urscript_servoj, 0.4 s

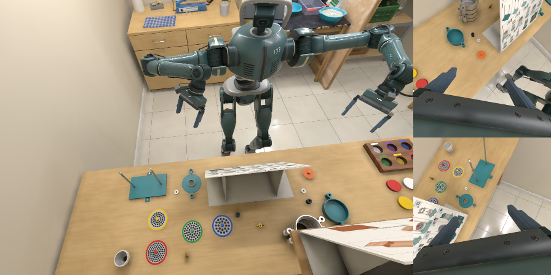R joints 125 80 -102 133 -101 109 98, 360 -388 318, 31 -40 -86, -79 -61 0, 110. L joints 134 69 -126 98 -59 70 -35, 484 324 313, 27 -41 -87, -83 -55 1, 110. Torso joints 415. Base. Camera 932 -324 983, -56 1 -83, 11 99 -6
servoj([2.1739, 1.4029, -1.7741, 2.3295, -1.7688, 1.9051, 1.7141]) # right
rq_move(0) # right
servoj([2.3336, 1.2121, -2.1906, 1.7028, -1.0232, 1.2183, -0.6053]) # left
rq_move(0) # left
set_torso([0.415])
set_base([0.000, 0.000, 0.0000])

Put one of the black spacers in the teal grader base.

servoj([2.1724, 1.4045, -1.7754, 2.3297, -1.7710, 1.9031, 1.7133]) # right
servoj([2.1630, 1.1355, -2.1442, 1.6995, -1.0861, 1.0321, -0.4974]) # left
rq_move(126) # left
